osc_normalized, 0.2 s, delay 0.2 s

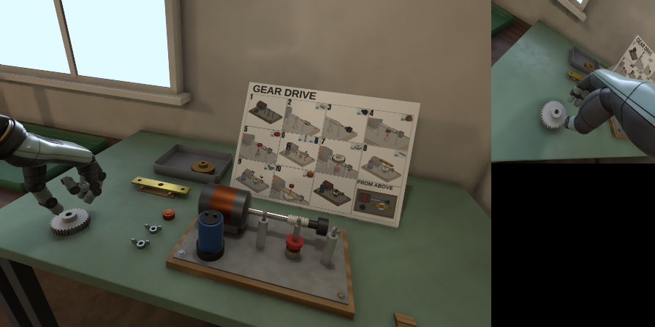R 430 -181 73, 0 0 -100, 83 -56 0, 34, tips 19 30 149, 31 83 150, 8 83 150, -13 48 79. Camera -3 -504 410, 88 -4 -47, -1 -100 7

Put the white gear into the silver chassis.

[0.008, 0.028, -0.085, -0.001, 0.003, -0.043, 0.50, -0.001, 0.025, 0.000, 0.000, -0.016, 0.000, 0.000, -0.022, 0.000, 0.000, 0.000, 0.000]
